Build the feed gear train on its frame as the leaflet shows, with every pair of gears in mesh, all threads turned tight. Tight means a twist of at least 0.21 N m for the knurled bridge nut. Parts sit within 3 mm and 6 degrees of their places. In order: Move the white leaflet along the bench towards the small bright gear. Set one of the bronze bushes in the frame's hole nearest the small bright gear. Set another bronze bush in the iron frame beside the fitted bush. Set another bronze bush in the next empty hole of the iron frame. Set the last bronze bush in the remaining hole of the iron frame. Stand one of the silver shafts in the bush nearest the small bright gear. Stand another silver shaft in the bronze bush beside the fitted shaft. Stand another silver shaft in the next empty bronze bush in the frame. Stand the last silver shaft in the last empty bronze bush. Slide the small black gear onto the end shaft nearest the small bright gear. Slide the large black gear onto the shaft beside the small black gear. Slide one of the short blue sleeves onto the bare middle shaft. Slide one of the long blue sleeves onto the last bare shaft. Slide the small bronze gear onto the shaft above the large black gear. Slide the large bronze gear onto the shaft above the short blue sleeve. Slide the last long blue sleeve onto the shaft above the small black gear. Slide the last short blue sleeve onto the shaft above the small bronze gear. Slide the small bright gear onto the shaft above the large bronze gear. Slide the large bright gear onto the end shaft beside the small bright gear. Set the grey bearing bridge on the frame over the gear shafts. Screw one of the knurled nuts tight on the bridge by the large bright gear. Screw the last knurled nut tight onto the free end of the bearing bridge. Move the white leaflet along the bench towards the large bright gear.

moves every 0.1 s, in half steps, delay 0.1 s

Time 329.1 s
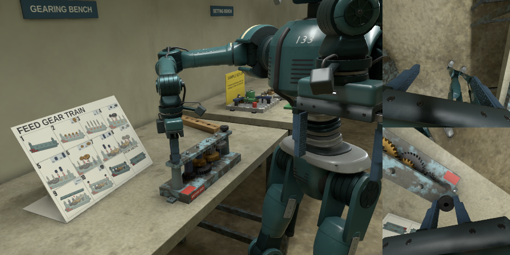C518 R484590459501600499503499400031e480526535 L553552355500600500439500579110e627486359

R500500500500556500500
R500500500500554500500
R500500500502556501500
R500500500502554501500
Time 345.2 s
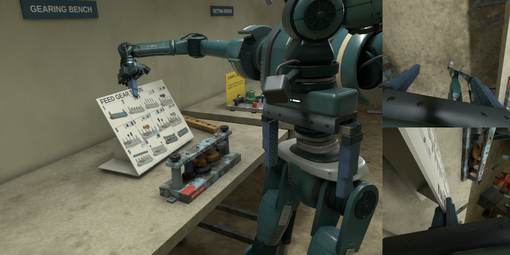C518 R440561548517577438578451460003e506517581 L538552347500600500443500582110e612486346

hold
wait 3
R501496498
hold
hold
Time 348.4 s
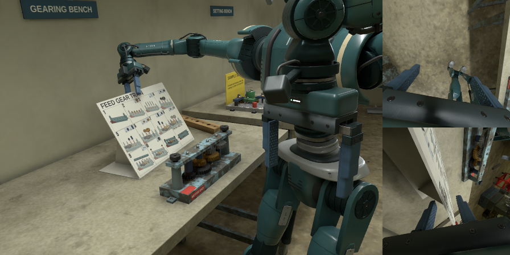C518 R438555554517577438577451460046e504515579 L538552347500600500443500582110e612486346

R491448533
R494446519
R500438504
R511444494506498502514
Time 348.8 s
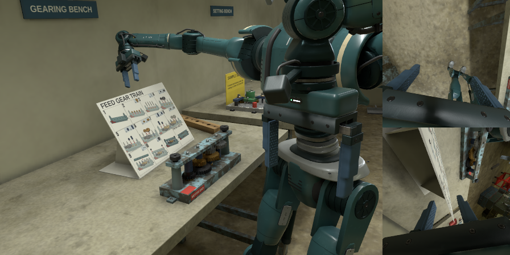C518 R437543559517577438577451460046e500511575 L538552347500600500443500582110e612486346

R522464489517492507500
R529482486523488512500
R533492483529486514500
R536496480531486515500
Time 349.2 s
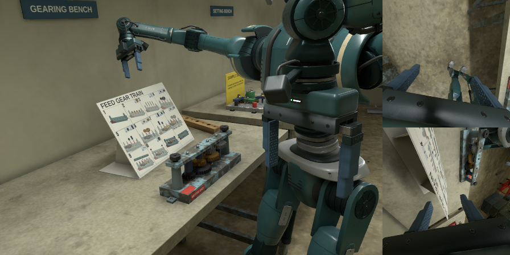C518 R442537557515585450583461459060e507512581 L538552347500600500443500582110e612486346

R537494478531486515500
R539494479529484514500
R538496481529484514500
R535496482529486514500
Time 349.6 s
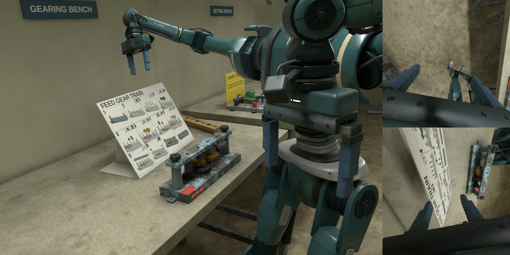C518 R450536552510596472590480462060e513515585 L538552346500600500443500582110e612486346

R533496481530486512500
R528498483528486511500
R522502487524486510500e507496503
R517508490519490507500e507496503
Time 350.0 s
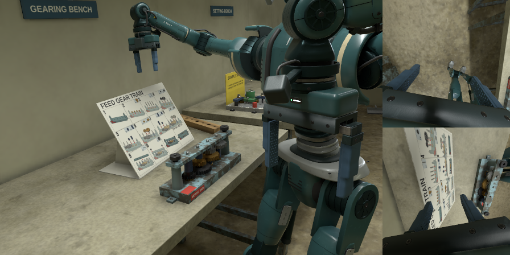C518 R457536548501600496595498470060e514515586 L538552346500600500443500582110e612486346

R515514491
R512516492
R506510496
hold
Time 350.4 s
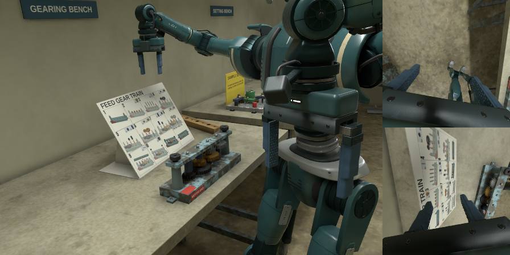C518 R460538547499600500596501472060e516516587 L538552347500600500443500582110e612486346

hold
hold
hold
hold
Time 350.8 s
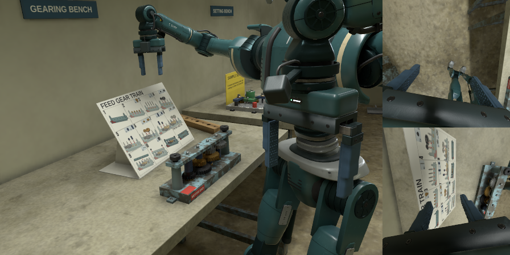C518 R460538547499600500596501472060e516516587 L538552346500600500443500582110e612486346

R499500502
hold
hold
hold
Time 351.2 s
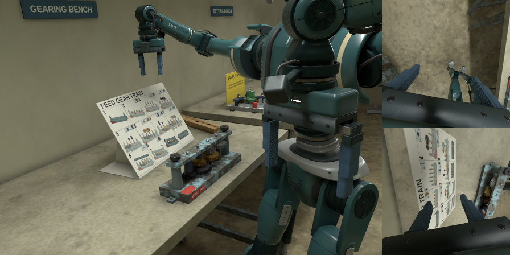C518 R460538547499600500596500472060e516516587 L538552346500600500443500582110e612486346

done
